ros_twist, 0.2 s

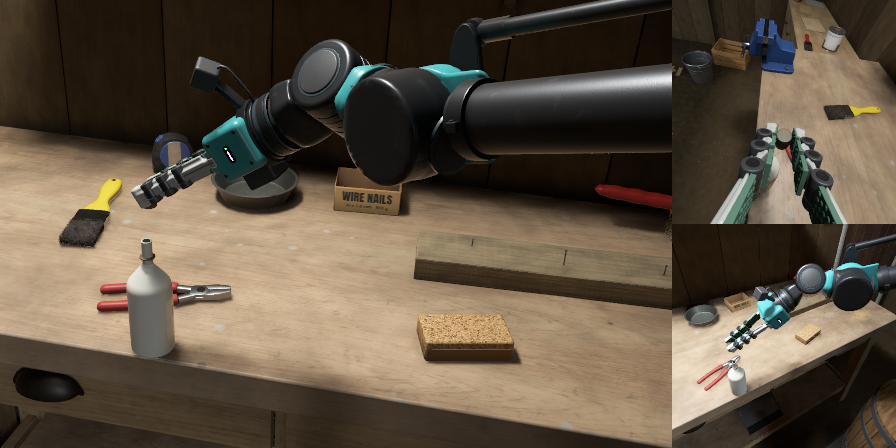R 609 590 1091, 14 81 -57, 99 -16 1, 16. Camera -122 269 1467, 87 14 -47, 19 -98 6

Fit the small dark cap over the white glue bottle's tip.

twist: {linear: {x: -0.052, y: -0.011, z: -0.013}, angular: {x: -0.01, y: 0.03, z: 0.19}}
gripper: {position: 0.000}
